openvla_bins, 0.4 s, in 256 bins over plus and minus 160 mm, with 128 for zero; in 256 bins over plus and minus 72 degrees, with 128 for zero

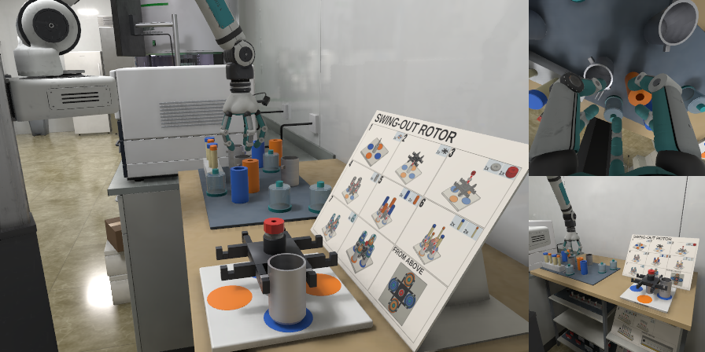R -64 -94 1225, 2 96 26, -20 26 -94, 63, tips 0 -39 146, 38 -12 146, 23 32 146, -23 32 146, -38 -12 146. Base. Camera 376, -3 -96 -27

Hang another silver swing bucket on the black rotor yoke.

124 133 162 128 128 128 101 128 128 128 128 128 128 128 128 128 128 128 128 128 128 128 128 128 128
